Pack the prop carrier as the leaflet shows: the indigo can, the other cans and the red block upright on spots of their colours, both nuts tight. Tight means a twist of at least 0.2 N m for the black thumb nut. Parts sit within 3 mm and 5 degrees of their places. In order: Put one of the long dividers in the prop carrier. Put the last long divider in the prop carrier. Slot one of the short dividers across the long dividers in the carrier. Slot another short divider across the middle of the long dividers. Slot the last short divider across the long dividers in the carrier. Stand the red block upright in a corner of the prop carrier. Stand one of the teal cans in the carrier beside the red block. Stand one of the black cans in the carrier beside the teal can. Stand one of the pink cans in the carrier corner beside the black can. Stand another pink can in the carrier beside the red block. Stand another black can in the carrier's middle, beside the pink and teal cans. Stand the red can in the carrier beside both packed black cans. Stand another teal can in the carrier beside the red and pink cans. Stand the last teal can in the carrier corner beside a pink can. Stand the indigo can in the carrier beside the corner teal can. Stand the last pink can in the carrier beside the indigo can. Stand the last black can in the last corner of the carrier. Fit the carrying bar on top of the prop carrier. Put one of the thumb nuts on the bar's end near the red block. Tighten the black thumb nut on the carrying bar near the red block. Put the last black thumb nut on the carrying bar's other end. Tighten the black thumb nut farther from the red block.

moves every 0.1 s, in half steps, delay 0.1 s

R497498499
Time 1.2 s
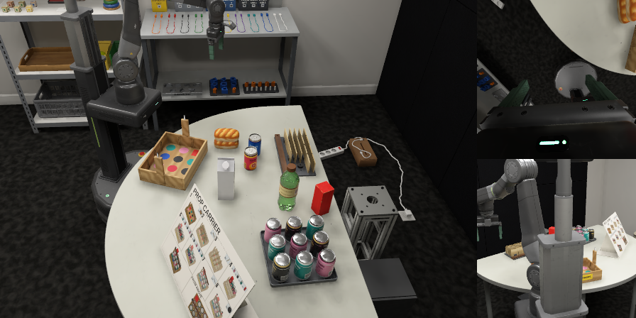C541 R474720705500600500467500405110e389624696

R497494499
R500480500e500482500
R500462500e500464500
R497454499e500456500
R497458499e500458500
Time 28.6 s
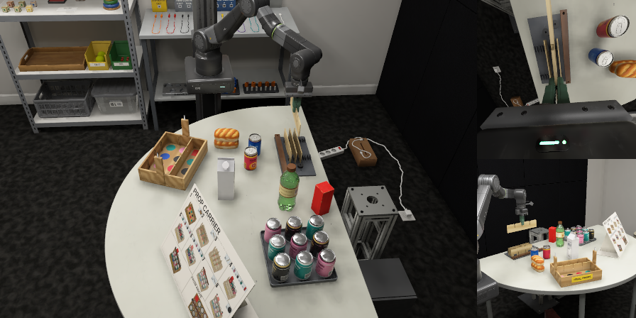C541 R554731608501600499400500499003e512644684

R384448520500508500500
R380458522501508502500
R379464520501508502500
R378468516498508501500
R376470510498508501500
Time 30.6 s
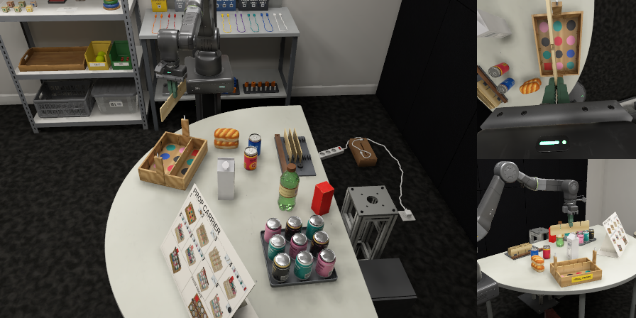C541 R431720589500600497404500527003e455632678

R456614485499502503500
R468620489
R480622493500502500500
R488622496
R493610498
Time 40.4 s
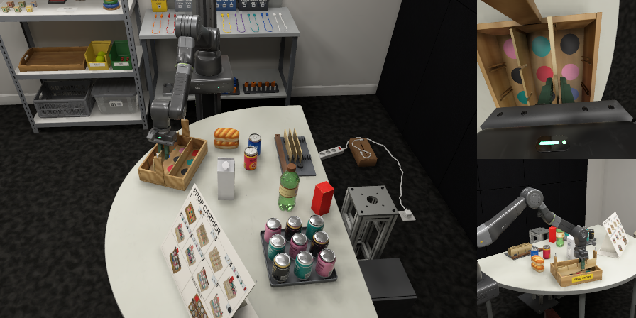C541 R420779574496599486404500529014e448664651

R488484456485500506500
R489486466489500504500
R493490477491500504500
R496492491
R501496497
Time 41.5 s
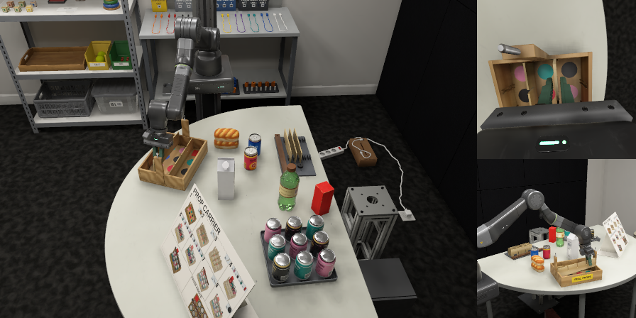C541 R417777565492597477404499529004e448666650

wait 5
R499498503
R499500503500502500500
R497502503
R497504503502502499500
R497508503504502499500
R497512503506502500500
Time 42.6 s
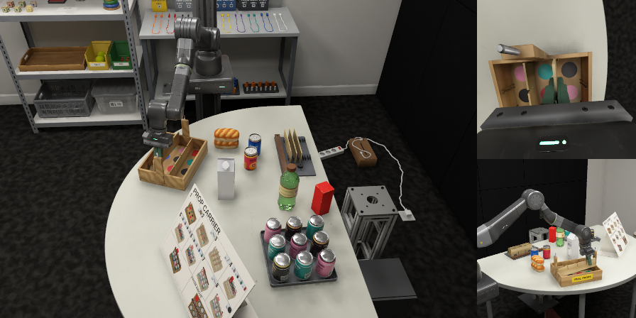C541 R417777565493597477404500529004e447666650

R499516503508502499500
R499518503508502499500
R499520503507500497500
R501518502506500498500
hold
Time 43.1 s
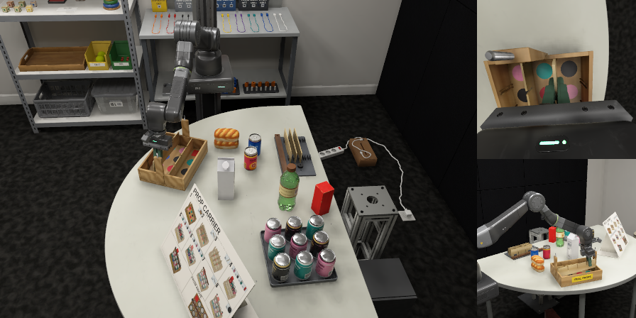C541 R417779565495598482404500529004e447670648

R501506502
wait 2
R501506502
R501510502502500499500
R501514502504500499500
R501514502504500499500
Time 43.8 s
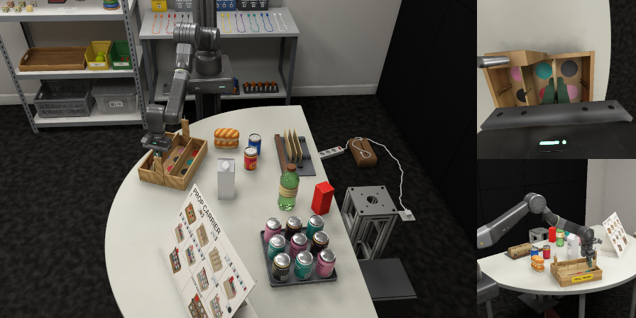C541 R417781565496599486404500529004e446673647

R501510504502500499500
R501508502503500501500
R501510502
R503510501500500500500
R503510501
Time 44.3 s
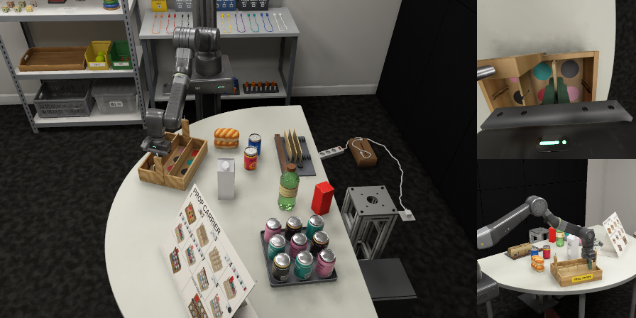C541 R417784565496599488404500529004e446676646

R501510502
R501508502
R501510502
R501510502
R501508502
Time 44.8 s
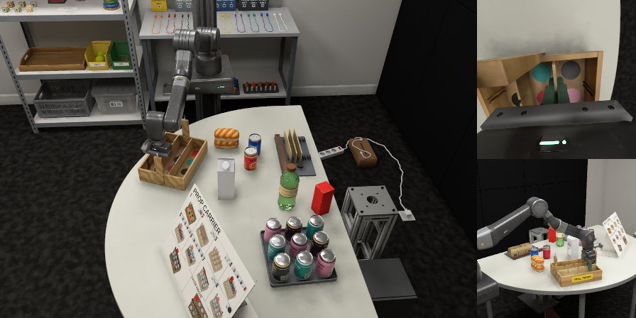C541 R417788565496599488404500529004e446678645

R501506502
R503506501
R503504501
hold
hold
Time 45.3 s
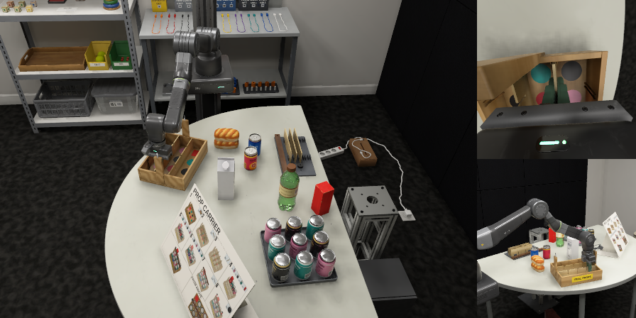C541 R417789565496599489404500529004e446679644

R501498502498500501510
hold
hold
hold
hold
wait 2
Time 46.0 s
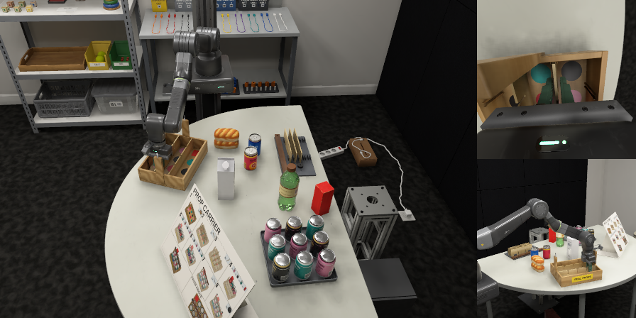C541 R417789565496599488404500529014e446679644

hold
hold
R501486502
R501468502
R501446502
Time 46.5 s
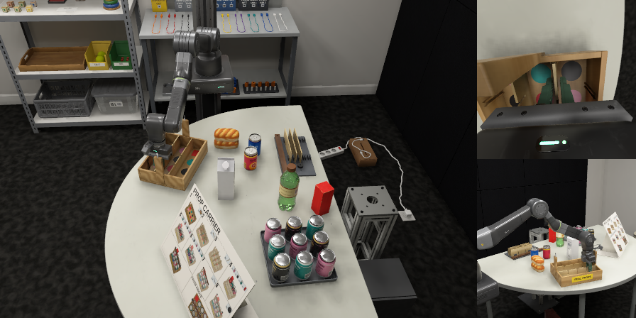C541 R417786565496599488404500529014e446677645

R503432503
R511432507
R525444510
R552458519500496500500
R581470529502494499500
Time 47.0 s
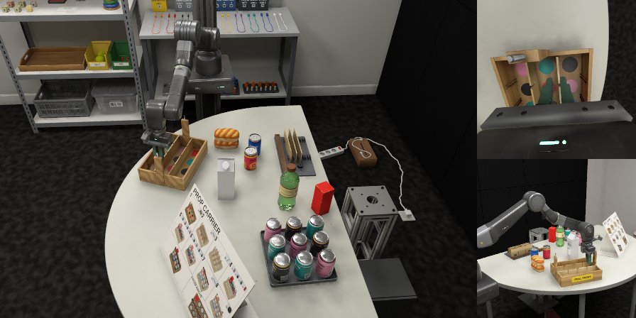C541 R423771567496599488404500528014e450665650

R604482538502494499500
R614492543502492499500
R618496546504492499500
R619496545504492499500
R619496543504492499500
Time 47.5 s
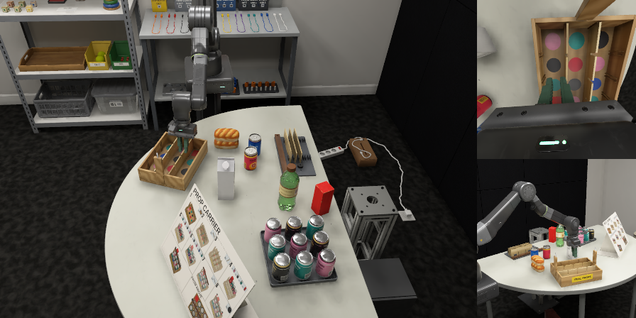C541 R450769577497599489402500522014e466654657

R618496546504492499500
R618498546504492499500
R619496543504492499500
R617496544504492499500
R617496544502492499500
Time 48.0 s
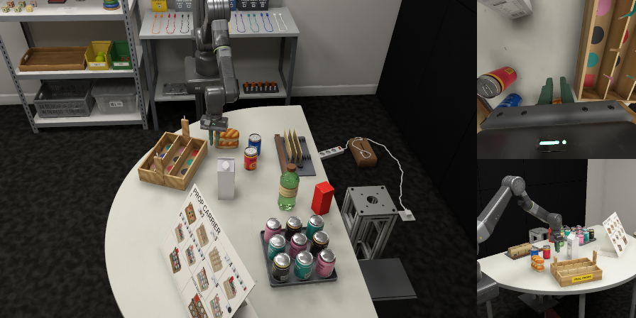C541 R482768588499600492401500515014e483649664

R617496544502492499500
R617498544504492499500
R615498544504492499500
R615496544504492499500
R617496544504492499500
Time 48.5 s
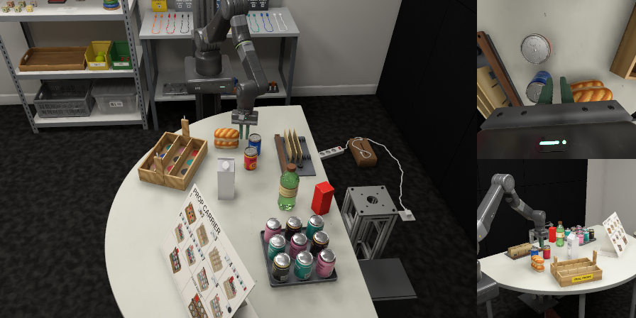C541 R517767601499600495400500506014e500648672

R617498544504492499500
R617498544502492499500
R617496544502492499500
R615494544504492499500
R612496543504492499500
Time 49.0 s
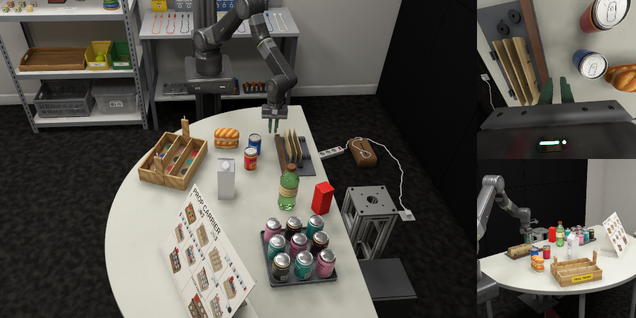C541 R547767612499600497400499500014e516651679

R601496537502492499500
R585496532502494499500
R558498523502496499500
R535498514
R514498508501498497500
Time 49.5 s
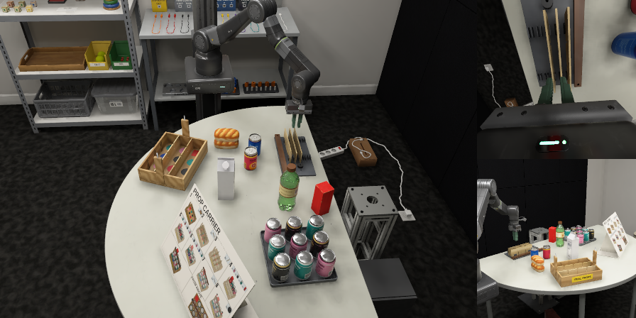C541 R570767620499600499400499494014e526656684

hold
R498496501
hold
R498500501
R499510492
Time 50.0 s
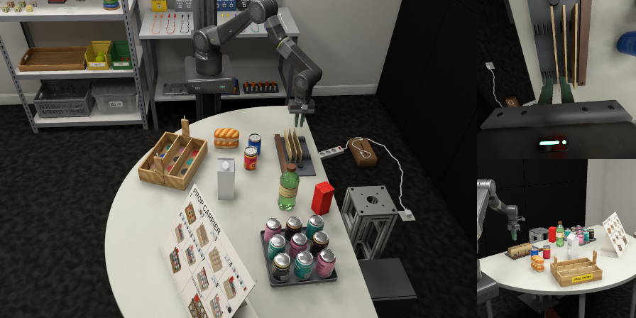C541 R571767621500600500400500493014e526656684

R499522481
R500538470
R499552464
R498554471
R498550484
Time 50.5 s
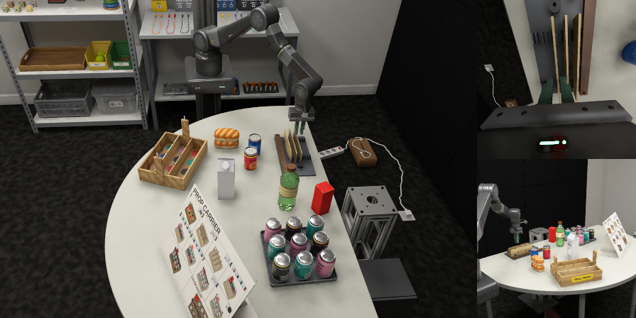C541 R571777613500600500400500493014e529667677

R500538496
R498526501498500501486
R499512503
R499506503
hold
